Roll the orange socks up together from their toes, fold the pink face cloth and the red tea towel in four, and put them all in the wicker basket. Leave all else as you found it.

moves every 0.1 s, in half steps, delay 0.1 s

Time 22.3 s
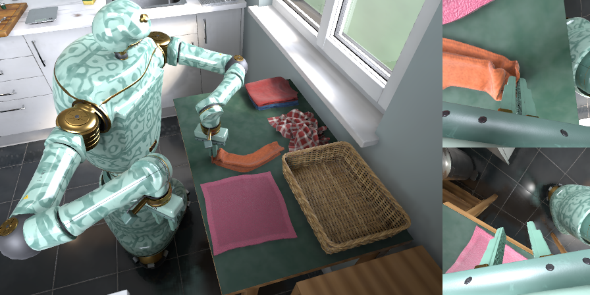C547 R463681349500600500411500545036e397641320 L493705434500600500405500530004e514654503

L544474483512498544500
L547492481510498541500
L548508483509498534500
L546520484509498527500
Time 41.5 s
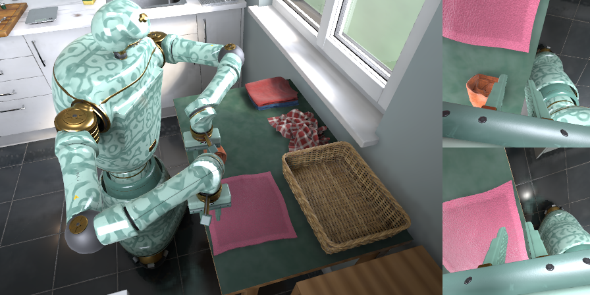C547 R492691358500600500402500479030e428647325 L483690411498600500402498480031e508632479

hold
hold
L500500500
hold
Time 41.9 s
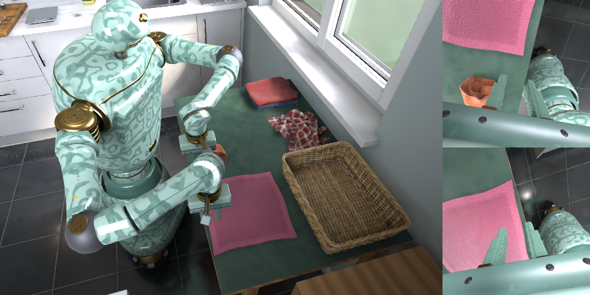C547 R492691358500600500402500479030e428647325 L482691409500600500402500479031e507631477

hold
hold
B501498499
B505493498
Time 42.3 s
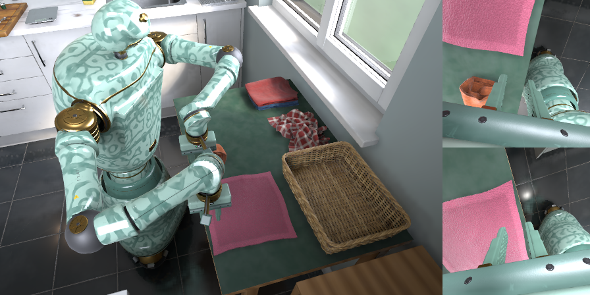C547 R492691358500600500402500479030e428647325 L482691409500600500402500480031e507631477

B510488496
B513484494
B513485494
B509489496
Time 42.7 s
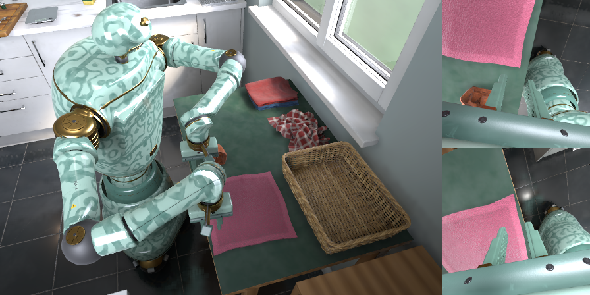C547 R493691349500600500402500481030e428647319 L483691401500600500402500481031e509632470

hold
hold
R498498504
hold
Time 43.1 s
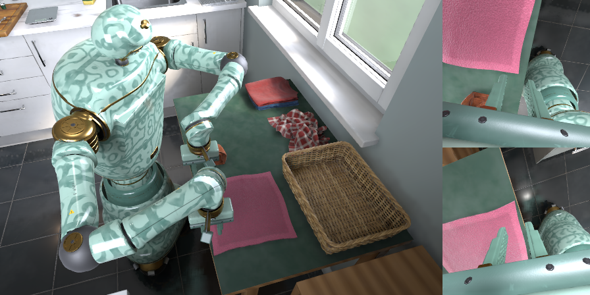C547 R493691347500600500402500481030e428647315 L484691399500600500402500481031e510631466

hold
hold
R498498501500500500497
R502518499 L500516500
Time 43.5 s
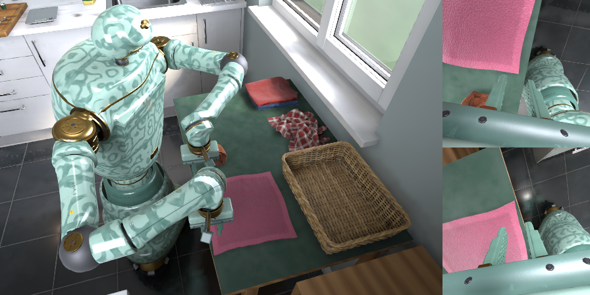C547 R493691347500600500402500481029e428647315 L484691399500600500402500481031e510631466

R502546496500498500500 L501542497500498500500
R504562495 L500558496
R506564494500498500500 L500558496500498500500
R505556497499498498500 L500550496
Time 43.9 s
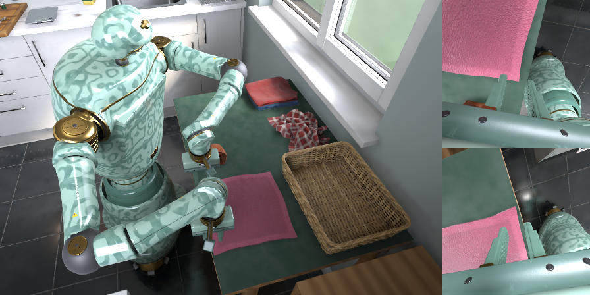C547 R494702346499600500402500480027e428651316 L484701398500600500402500480031e510637465

R503548498499498498500 L499544498499498498500
R501536497 L497534499
R500522500500498500500 L497522499
R500512500 L500508500
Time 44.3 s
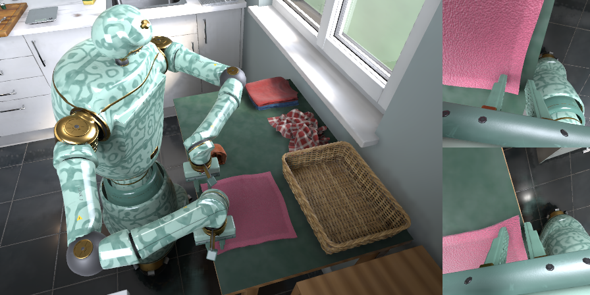C547 R495711346500600500402500479027e428656317 L484710397500600500402500479031e510644464

R500510500500500500494 L500504500501500502491
R500508500 L503504501
R500506500499500503492 L503504501499500503492
R504506502 L505502501
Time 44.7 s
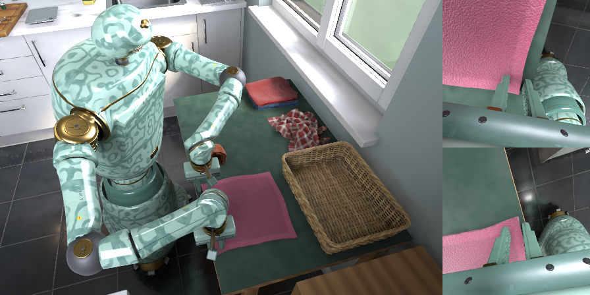C547 R495711346501600500402501479015e428656317 L485709397501600500402501479016e510644464

R505504501501500502493 L505504501500500500492
R508504502 L508504502
R509506504500500500495 L514504504
R511504503498500501495 L516504504
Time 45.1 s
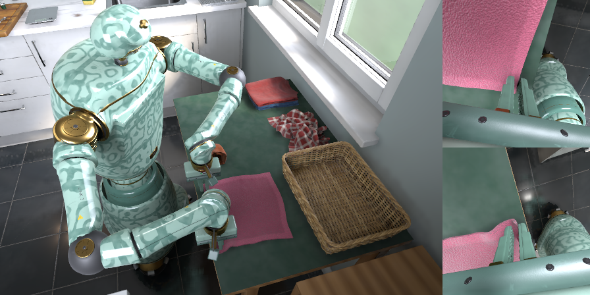C547 R496711346501600500402501479004e429656318 L485709397500600500402500479008e510644465

R509506504 L515504505
R509506504 L514504504
hold
R504506502502498499490
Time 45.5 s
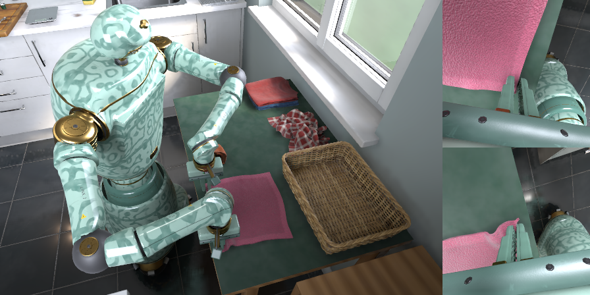C547 R498711346500600499402500479004e431656318 L487709398500600500402500479008e510644466

hold
R501506502500500500500
R496504500 L501504502
R486502499 L491502501
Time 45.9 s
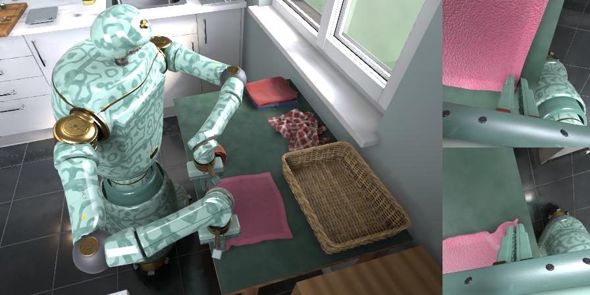C547 R498711346500600499402500479003e431656318 L487709398500600500402500479008e510644466

R467498496 L474500495
R448494491 L454496490
R444486489 L446490488
R448480491 L450486490500500500495
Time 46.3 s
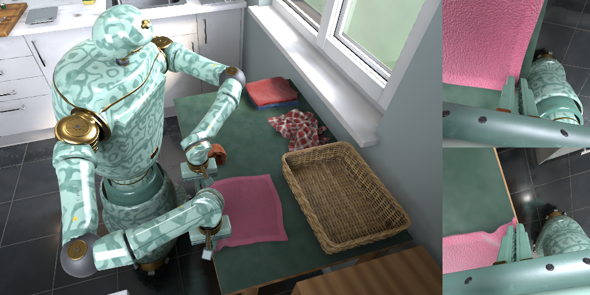C547 R490710345500600500402500479003e425655316 L481709396501600500402501479007e509643463

R476474498 L476478495
R509464507 L511466503
R539452512 L543456510
R560444515 L564446513
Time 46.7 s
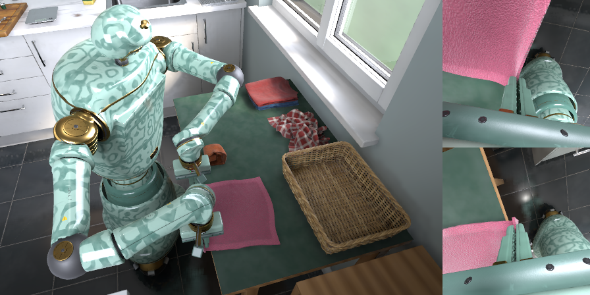C547 R488703345500600500402500479003e421652314 L478703395501600500402501479003e507639460

R571438518 L575438516
R575430521 L578430519
R577436520 L580438518
R581450519 L586450519
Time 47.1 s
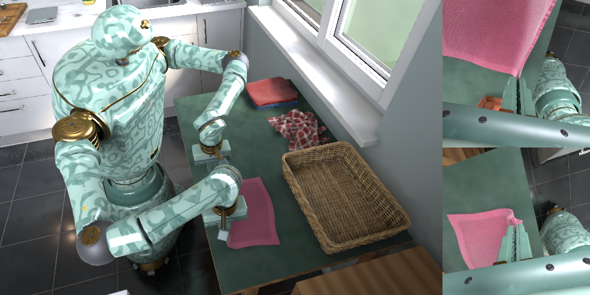C547 R504689348499600500402499479003e436646319 L495689399500600499402500479003e512631468

R581480519 L586480519
R581512519501500497500 L583514518
R575540516 L576540518
R567560516 L570558517e509554515
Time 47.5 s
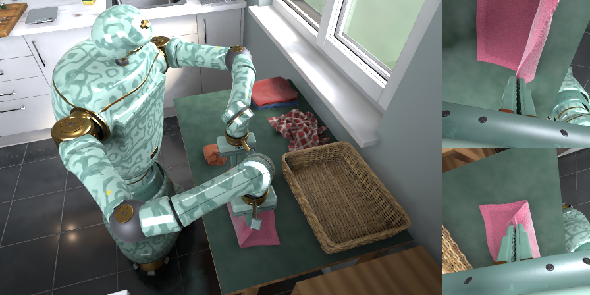C547 R522687352500600500402500479003e452642328 L514687403500600500402500479003e514631475

R559564514 L559562514e504556511
R552562509 L552560513
R542554508499500498500 L543552514
R535548505 L535544512
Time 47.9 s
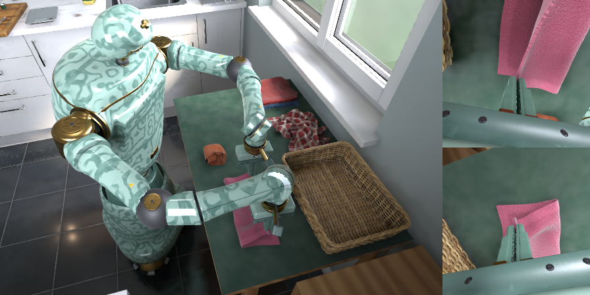C547 R535700355500600500402500479003e463647340 L527700406500600500402500479003e516642477

R527536503 L526532508
R517524501 L515522505
R507514500 L506512503
hold
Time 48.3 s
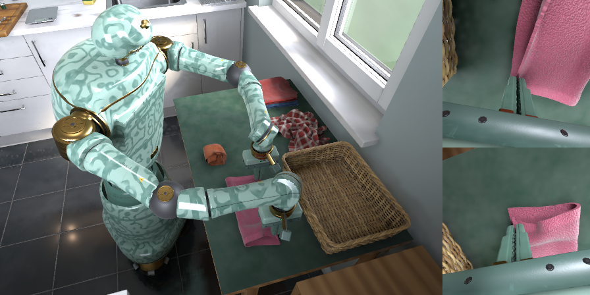C547 R540707356500600500402500479003e468651347 L532707408500600500402500479003e516647478

hold
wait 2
R501498502 L501500502
R503498501500500500510 L503500501500500500510
R503498501500500500508 L504500502
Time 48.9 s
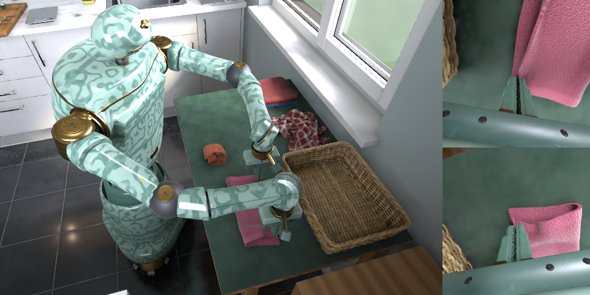C547 R540707356500600500402500479003e468651348 L533707408500600500402500479003e515647478

R505498501500500500512 L506498503500500500507
R514494504 L514492504
R520490507 L522486506
R521476508 L525468506
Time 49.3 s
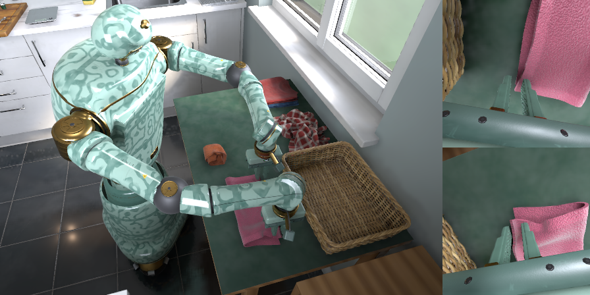C547 R543707356500600500402500479018e470650351 L536706408500600500402500479018e516647478

R514462508500496500503 L520446507
R496452516497486499500 L503426505
R478452529497472499510 L490414511502504499507
R461462548496452500500 L485420534502510499500
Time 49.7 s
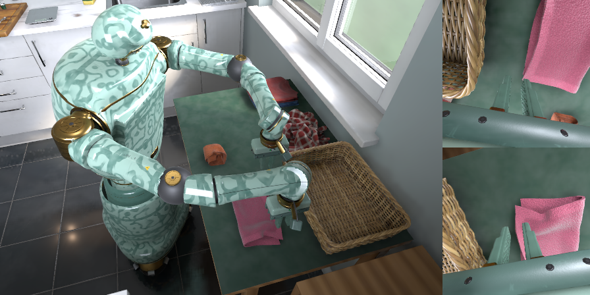C547 R544698359500600499404500471031e472645354 L538693410500600499402500479018e516641479

R453476570494434501510 L487436564500516500517
R454488583492424502500 L491462591501522502500
R455494589493418504503 L496482611501526502518
R454498590492418507500e504496507 L498494618501528502500
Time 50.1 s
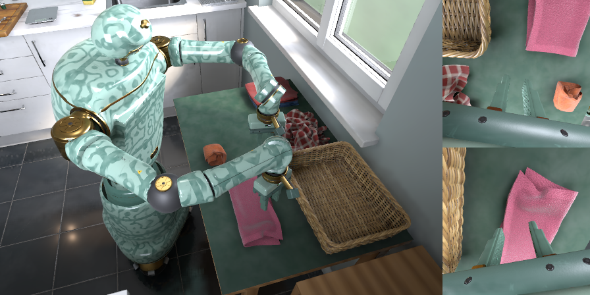C547 R535694375501600494431497428044e468643347 L536681425501600500400501493035e519633493

R454500590492418507500 L496496619501528502500
R455504589492420507500 L495496610501524502500
R457508588492426507500 L497496597501520502500
R461516579494440506500 L498498571501514502500
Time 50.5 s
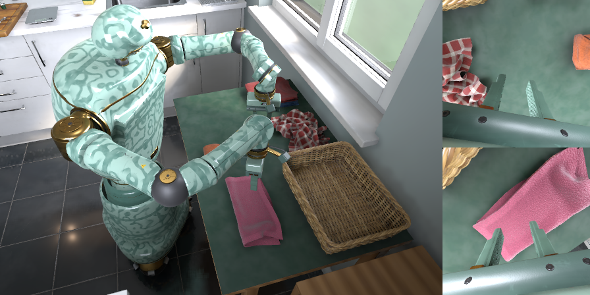C547 R525694394502599489486489402044e470641350 L536680450501600499401501512036e519634517

R465522567496454505500 L498498543
R476520547498470504500 L498498520503502501500
R485516530499482503500
R492508514
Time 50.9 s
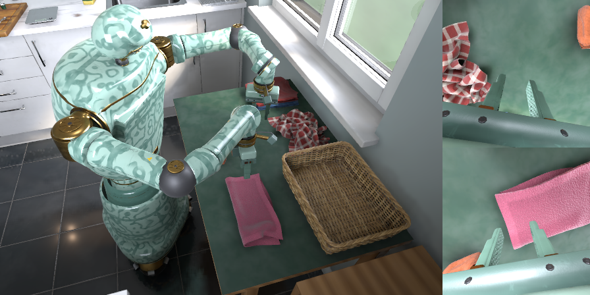C547 R519699407503599486518486403044e473641356 L536680458500600500402500517036e516635527

R496502505
hold
hold
R500502500
R497522502
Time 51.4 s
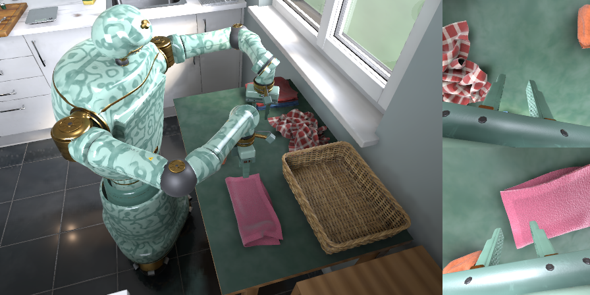C547 R518700409503599486519486403044e474642357 L536680458500600500401500517036e516635527

R494540506500498500500
R494544506
R498540504500498500500
R498528501
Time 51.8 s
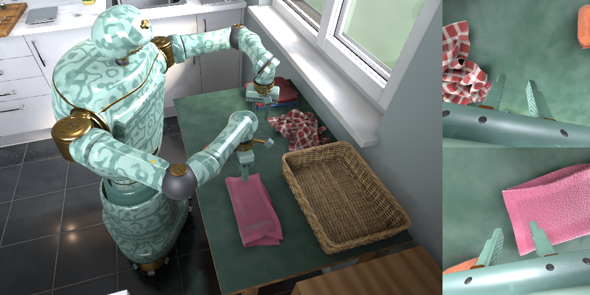C547 R517707409502599486520486403044e474646358 L536680458500600500401500517036e516635527

R498516501
R499510498
R499508498499500498489
R501506495
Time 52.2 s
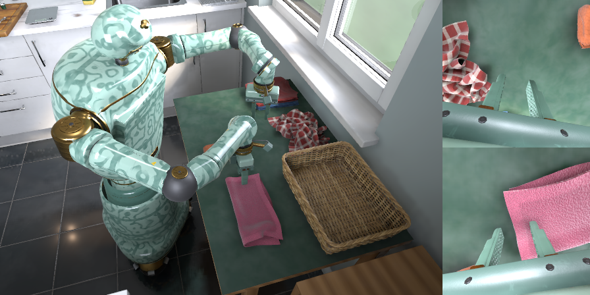C547 R517711410503599487521486403044e474648358 L536680458500600500401500517036e516635527

R502506487498500501487
R502504485
R501504486500500500490
R503504482
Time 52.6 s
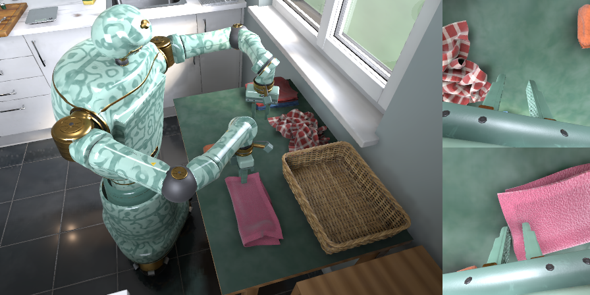C547 R518711409503599486521486403021e473648357 L536680458500600500401500517036e516635527

R502506485500500500494
R502506485500500500494
R502506485
R500508488
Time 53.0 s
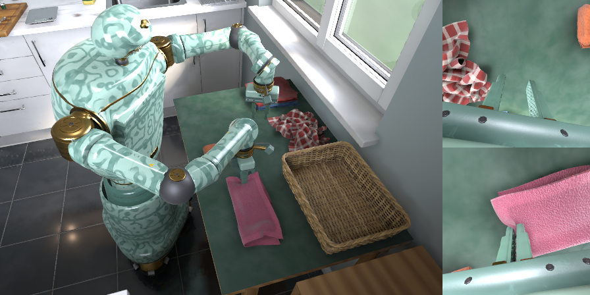C547 R518710406504599487521486403003e473648355 L536680458500600500401500517036e516635527

R499508491498502501500
hold
hold
R497506502
R492502514
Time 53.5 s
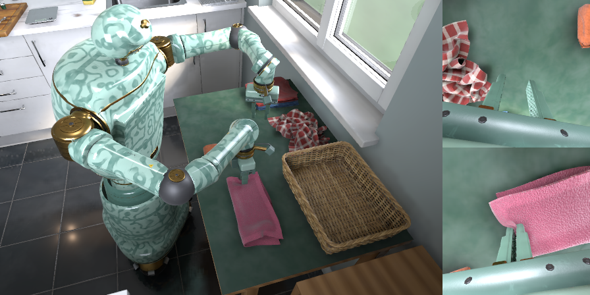C547 R518710405503599487521487403004e472648355 L536680458500600500401500517036e516635527

R487498533
R484492551
R486480543501500502500
R491470519505500501500
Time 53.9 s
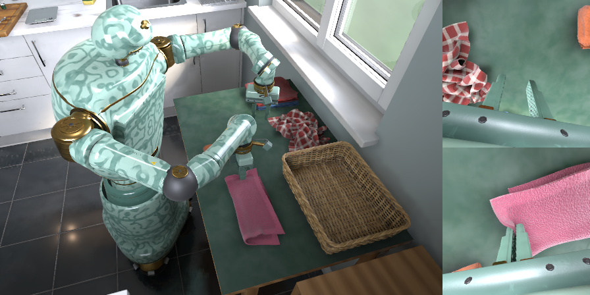C547 R517709412503599486520486403003e474647359 L536680458500600500401500517036e517635527

R500460484507500500500
R509452453508500502500
R514442434511500503500
R514436426511500503500
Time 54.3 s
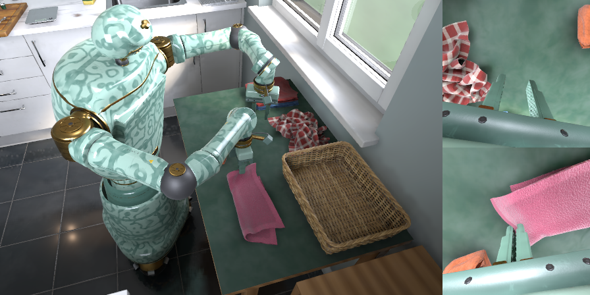C547 R517700407502600492521492402003e471641352 L536680458500600500401500517036e516635527

R514434422511500503500
R515440419511500503500
R517464415511500503500
R517494415513500502500
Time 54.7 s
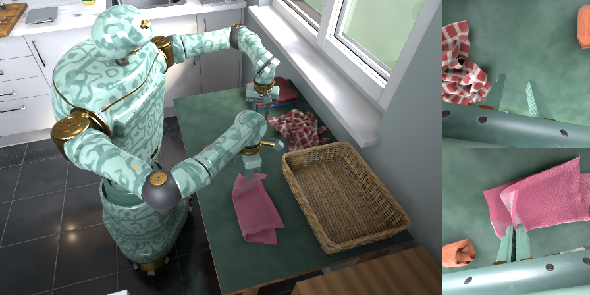C547 R520687392500600500520500402003e466636343 L536680458500600500401500517036e516635527

R516526421511500503500
R513550425508500502500
R512560435505500501500
R512558442503500501500
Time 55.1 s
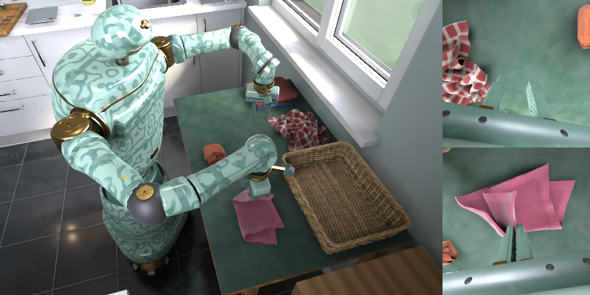C547 R524693372498600509520509403003e460640335 L536680458500600500401500517036e516635527

R509550453
R507542461500500500500
R504530472
R502518485
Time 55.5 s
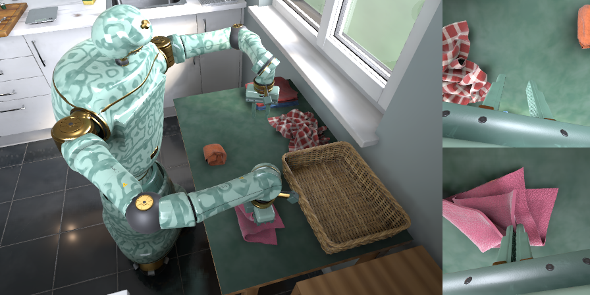C547 R526703363497599510520510403003e459644335 L536680458500600500401500517036e516635527

R500508493
hold
hold
hold
R497488511
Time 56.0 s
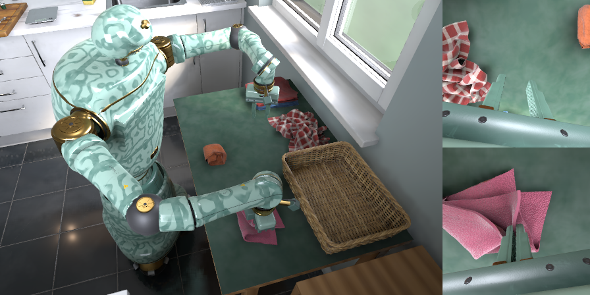C547 R527706361497599510521510403003e458646335 L536680458500600500401500517036e516635527

R494474525
R490454543e504488502
R488440558499500498500
R486430571496500498500
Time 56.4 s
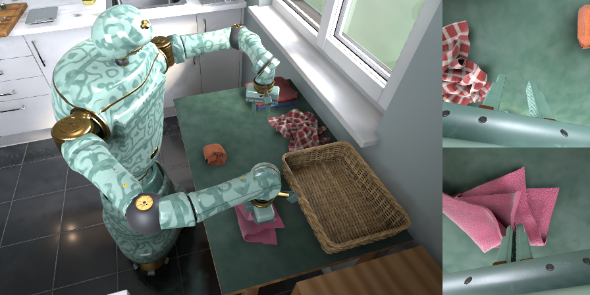C547 R526701366498600510521510403003e459644335 L536680458500600500401500517036e516635527

R483428577495500499500
R482444583493500500500
R482468583488500500500
R482500580487500498500
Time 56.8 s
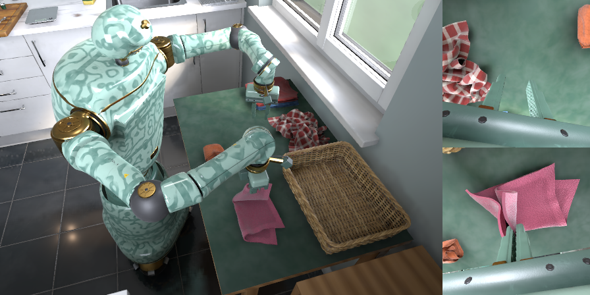C547 R522686383499600505521505402003e463636339 L536680458500600500401500517036e516635527

R484530572489500497500
R486548566492500498500
R486556562495500499500
R486558555495500499500
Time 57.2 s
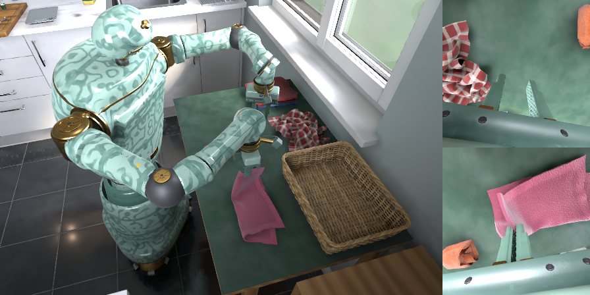C547 R519691399501600496521496402003e469638348 L536680458500600500401500517036e516635527

R490554546
R492550537
R493544527499500498500
R493532520
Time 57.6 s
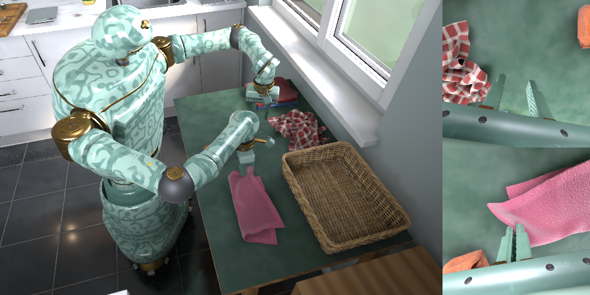C547 R517705410501600493520493402003e473647356 L536680458500600500401500517036e516635527

R496520514
R497508506
hold
hold
